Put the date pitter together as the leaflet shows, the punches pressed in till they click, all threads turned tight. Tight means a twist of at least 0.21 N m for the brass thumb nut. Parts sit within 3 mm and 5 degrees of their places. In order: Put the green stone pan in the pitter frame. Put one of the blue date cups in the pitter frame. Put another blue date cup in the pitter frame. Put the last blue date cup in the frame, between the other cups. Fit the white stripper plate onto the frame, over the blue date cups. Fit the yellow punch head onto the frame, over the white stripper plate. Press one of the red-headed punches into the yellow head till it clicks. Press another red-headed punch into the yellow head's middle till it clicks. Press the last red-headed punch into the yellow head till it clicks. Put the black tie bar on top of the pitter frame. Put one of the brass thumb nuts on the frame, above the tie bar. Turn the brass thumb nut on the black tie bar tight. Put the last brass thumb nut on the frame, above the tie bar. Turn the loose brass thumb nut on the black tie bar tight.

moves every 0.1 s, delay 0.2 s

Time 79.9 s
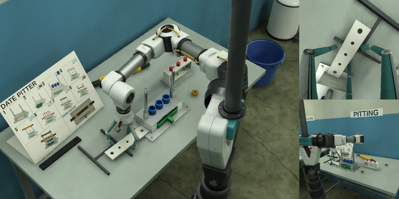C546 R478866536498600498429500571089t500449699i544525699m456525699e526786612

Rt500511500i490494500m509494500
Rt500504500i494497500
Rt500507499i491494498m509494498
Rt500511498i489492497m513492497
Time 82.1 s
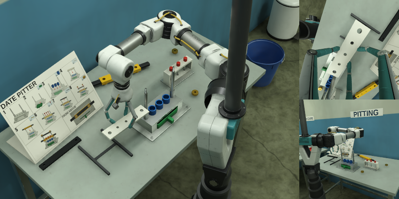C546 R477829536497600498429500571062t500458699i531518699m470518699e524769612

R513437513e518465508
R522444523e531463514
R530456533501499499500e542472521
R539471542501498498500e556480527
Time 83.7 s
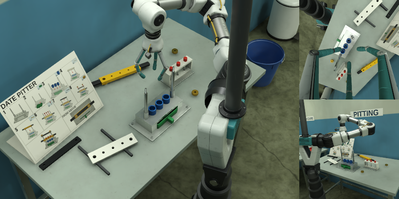C546 R508800571500600500426500567060t500464699i532518700m468518699e568754629

hold
R495499492t500494500i505503500m495503500
R487501485t500488500i510505500m491505500
R476508475500503500500t500486500i512507500m488507500
R467516467500506500500t500491500
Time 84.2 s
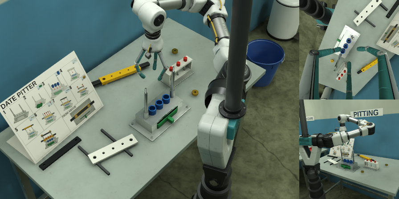C546 R507800571500600500426500567062t500463699i533519700m467519699e568754629

R462523461500509500500
R460526457500509501500e449501484
R459528457500509501500e449502481
R459528457500508501500e450504479
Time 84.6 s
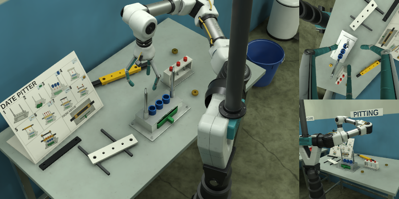C546 R498804562500600500430500571089t500449699i544526700m456526699e554754626

R459528457500508501500e450506476
R459529458500509501500e452507474
R461533459500509501500
R463537462500510501500
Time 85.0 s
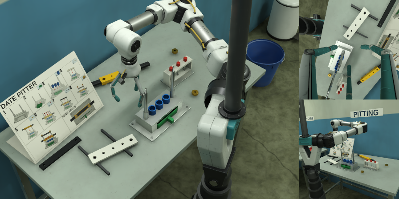C546 R484813548500600500437500578089t500449699i544526700m456526699e536754618

R468544466500508501500
R473550471
R480556477
R486559483499501501500
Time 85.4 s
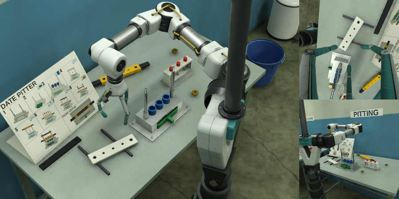C546 R472825535501600500446500584089t500449699i544526700m456526699e520758608

R492561490
R496560495
R499551498e499525498
R500540498
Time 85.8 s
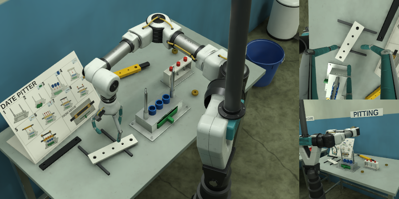C546 R466845529500600500447500585090t500449699i544526700m456526699e514768604

R501524499
hold
hold
hold
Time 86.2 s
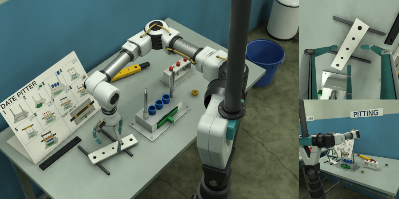C546 R466859529500600500447500585090t500449699i544526700m456526699e513775603

hold
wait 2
R500503498501500500500
R500507498
R500510498
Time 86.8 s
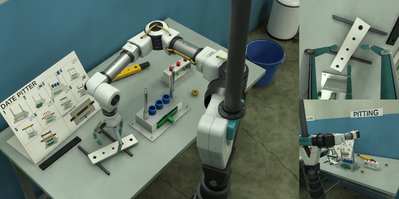C546 R466861529500600500447500585090t500449699i544526700m456526699e514776603

R500510499
R501510499
R501509499
hold
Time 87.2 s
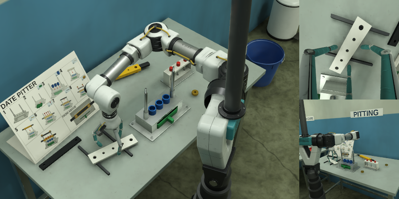C546 R465864529500600500447500585090t500449699i544526700m456526699e513777602

hold
R500500499
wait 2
Rt500506500i495497500m505497500
Rt500511500i490494500m510494500
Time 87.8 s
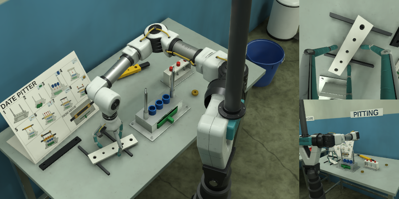C546 R465866529500600500447500585090t500449699i544526700m456526699e513778602

Rt500512500i490494500m510494500
Rt500502500i498499500m502499500
Rt500505499i494496499m506496499
Rt500509499i489493498m511493498
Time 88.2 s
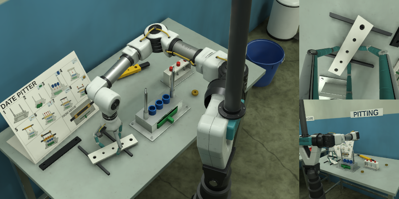C546 R465866529500600500447500585071t500458700i536521700m464521700e513778602

Rt500511498i487492497m514492497
Rt500514498i488491498m512491498
Rt500515498i492491498m510490498
Rt500514498m507490499
Ri494491498m506489498
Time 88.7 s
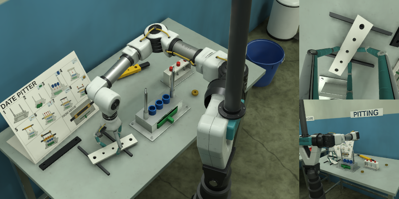C546 R465866529500600500447500585061t500460699i529519699m471520698e513778602

hold
R501497499i495490498m506488498
R501488499
R501475499
R501457501i496489499m505489499
R502444505
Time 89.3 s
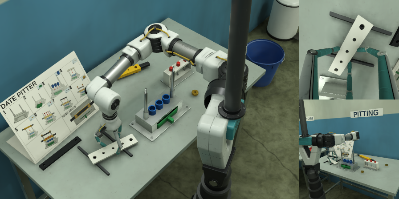C546 R466865529500600500447500585061t500459699i529519699m470519699e513778602

R502435513500498500500
R505434521500496499500i497490499m505488498
R506434528500495499500
R507436532500495499500e525469518
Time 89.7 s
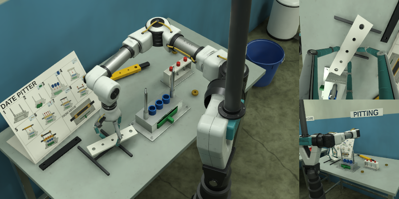C546 R466850531500600500447500585061t500459699i529518699m470519699e515770604

R507436534501495499500e527469518
R507437534501495500500i497489498m504488498e527470516
R507437534500495500500
R508438534500495500500
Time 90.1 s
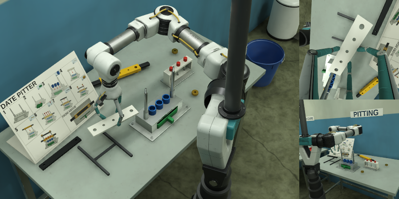C546 R468829541500600500442500582061t500459699i530518699m470519699e522760610

R514441535500495499500
R523446536501494499500
R538461535501494500500
R551476533500494500500
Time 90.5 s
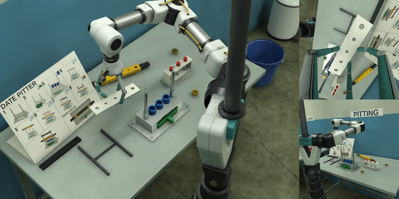C546 R470809553500600500438500578061t500458699i529518699m470518699e531752615

R560489531500495500500e560505525
R564495529500495499500e564509524
R565498528501495499500e568511522
R565499526500495499500e570514518
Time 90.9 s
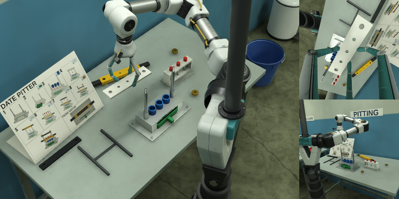C546 R484799565500600500433500574061t500458699i529518699m470518699e547750623

R560503524500495499500
R552507521500496499500
R536512514
R521513508
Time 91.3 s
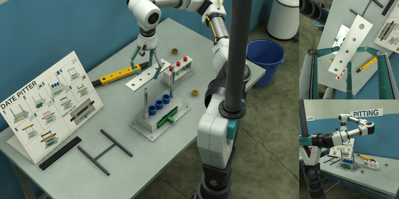C546 R505799574499600500428499570061t500458699i529518699m470518699e569754629

R509510502
hold
hold
hold
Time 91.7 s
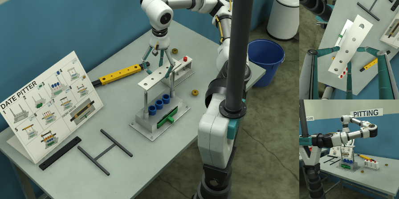C546 R515803579500600500427500568061t500458699i529518699m470518699e580758630

hold
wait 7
R500498498
hold
hold
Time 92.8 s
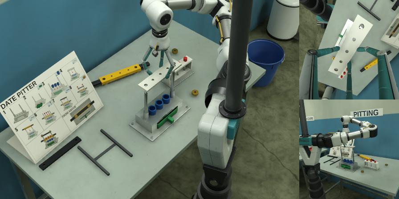C546 R515804579501600500427500568061t500458699i529518699m470518699e580758630

R500504498
R500509499500499500500
R500514499
R500516499
R501516498
R501516498
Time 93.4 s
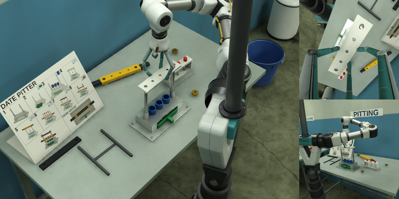C546 R514806579500600500427500568061t500458699i529518699m470518699e580759630

R501516498
R501515498
R501510499
R500505499
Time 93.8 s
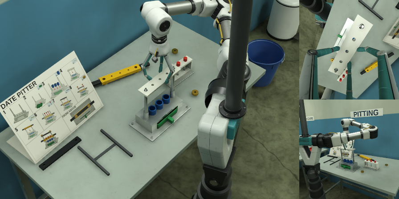C546 R514812579501600500426500568061t500458699i529518699m470518699e582761631

hold
hold
hold
R500508498i498490499
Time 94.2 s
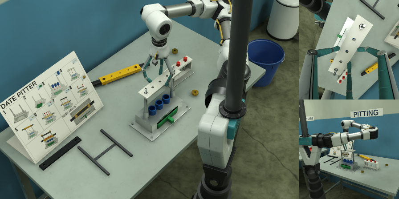C546 R514815579501600500426500568061t500458699i529518699m470518699e582762631

R500518498
R501529498
R500535499500500501500e512510500
R501538498e513509500
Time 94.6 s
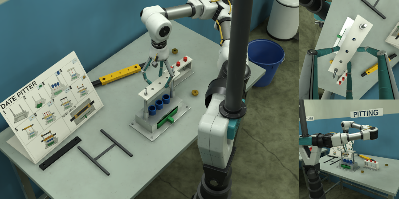C546 R514819579501600500426500568061t500458699i530518699m470518699e582763631

R500539499
R500538498
R500537499
R501530498
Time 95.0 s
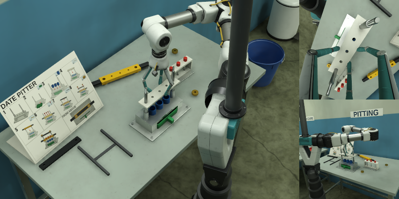C546 R514831579500600500426500568061t500458699i530518699m470518699e585766631

R501523498
R501513498
hold
hold
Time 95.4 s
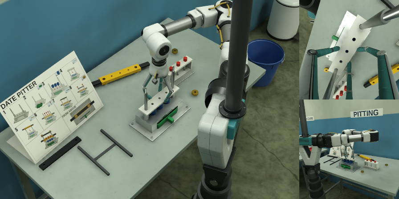C546 R514842579500600500426500568061t500458699i530518699m470518699e585769631

hold
Rt500512498i498493499m503492499
Rt500504500i499497500m501497500
Rt500499500i501500500m499500500
Rt500499500i502501500m499501500
Rt500498500m498501500
Rt500498500i503501500m497501500
Rt500495500i507503500m493503500
Rt500495500i510504500m491504500
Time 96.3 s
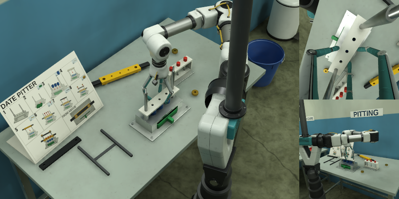C546 R514843579500600500426500568066t500456699i531520699m469520699e586770631

Rt500498500i507503500m493503500
Rt500501500
hold
hold
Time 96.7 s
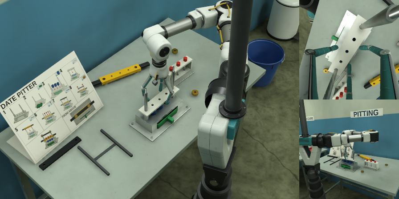C546 R514843579500600500426500568081t500452699i540523699m460524699e586770631

R497489501t500505500i496498500m504497500
R491481506500501500500
R478476517500503500500t500501500i499500500m500499500
R466480528500506500500t500505499i494496499m506497499
R456488537500507500500t500510499i488493499m512493499
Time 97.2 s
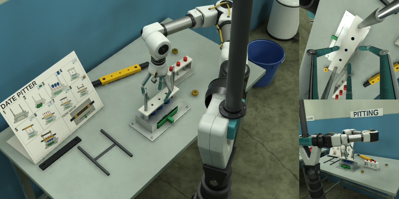C546 R513839580500600500427500568073t500456700i537522699m463521699e585769631

R452495543501508500500t500502500i500499500m501500500e479497500
R452502547501508500500m496502501e480498500
R455507551501508500500i507504501e479499499
R459512553501508500500
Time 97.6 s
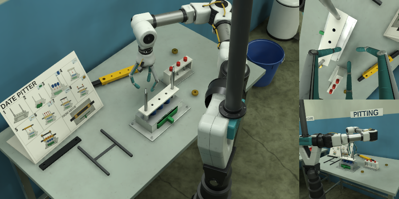C546 R499836592500600500432501574062t500461699i532518699m468518699e579768631

R462514555501508501500
R465517556501508501500
R467518557501508501500
R468520557501509501500
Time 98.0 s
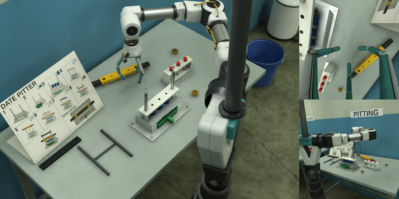C546 R485840610501600499439501580070t500459699i536521699m464520699e571768631

R469522556501509501500
R470525553501509501500
R473528549501507500500
R479530537
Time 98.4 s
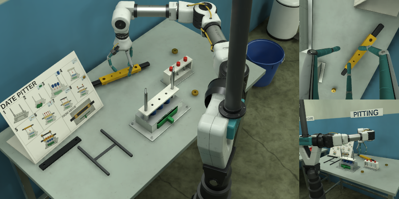C546 R472848631501600499449501586070t500459699i536521699m464520699e561772629

R487528524
R494519511
hold
R500502500
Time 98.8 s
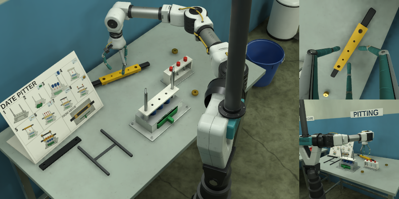C546 R467857641501600499452501588070t500459699i536521699m464520699e555775627

R500499499501500501500
R501499499
hold
hold
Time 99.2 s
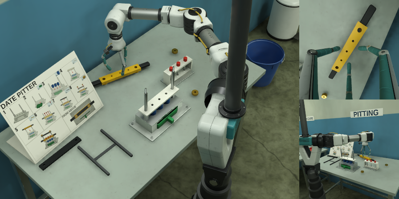C546 R466858642500600500452500588070t500459699i536521699m464520699e554776627

hold
R501503498
R502508498
R502512498
R502513498
